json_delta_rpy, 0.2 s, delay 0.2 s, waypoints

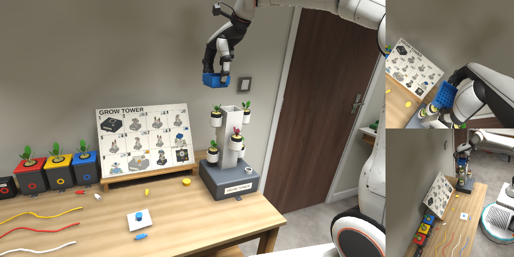R 623 166 494, 1 1 -100, 97 26 1, 71, tips 21 19 177, 33 111 178, 9 111 178, -14 60 80, -31 59 72. Base. Camera -140 394 616, 90 -17 -39, -17 -98 3

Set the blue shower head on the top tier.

{"arm": {"position": {"x": 8.8, "y": -43.8, "z": 11.9}, "rotation": {"roll": -0.6, "pitch": 0.3, "yaw": 2.1}, "grip": 0.41, "thumb": {"thumb_x": 1.1, "thumb_y": 19.8, "thumb_z": -2.5}, "index": {"index_x": -0.9, "index_y": -10.8, "index_z": -1.1}, "middle": {"middle_x": -0.5, "middle_y": -9.8, "middle_z": -2.2}, "ring": {"ring_x": 0.0, "ring_y": -0.3, "ring_z": 0.0}, "little": {"little_x": 0.6, "little_y": -0.1, "little_z": -0.1}}, "base": {"forward": -0.5, "left": -0.4, "turn_left": 0.0}}
